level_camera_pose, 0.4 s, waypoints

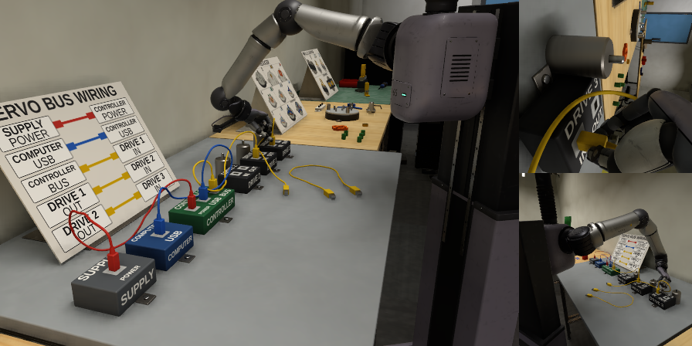R 33 326 1337, 61 76 -21, 43 -9 90, 0, tips 9 32 103, 13 51 106, 6 38 53, -8 36 47. Base. Camera 1209, 0 31 95, 100 0 0
R508582584561576479543491590000t500500500i500500500m500500500r500500500 B500500500

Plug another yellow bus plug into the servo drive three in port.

R508582584561576479543491590014t505488501i500507500m500498509r500499509
